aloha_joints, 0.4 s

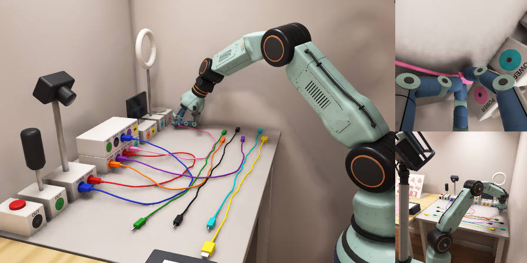R joints 35 30 74 37 40 -53, 625 -334 15, 54 -3 -84, 84 -5 54, 5, tips 0 -7 133, 13 5 147, -9 4 146. Torso joints 51. Base. Camera 149 843 446, 30 -89 -35, -95 -32 -2
[0.614, 0.531, 1.296, 0.652, 0.701, -0.924, 0.03, 0.000, -0.007, 0.133, 0.013, 0.005, 0.147, -0.009, 0.004, 0.146, 0.051, 0.000, 0.000, 0.000]

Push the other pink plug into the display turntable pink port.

[0.614, 0.532, 1.297, 0.652, 0.700, -0.925, 0.11, 0.000, -0.007, 0.134, 0.017, 0.007, 0.147, -0.019, 0.010, 0.145, 0.051, 0.000, 0.000, 0.000]
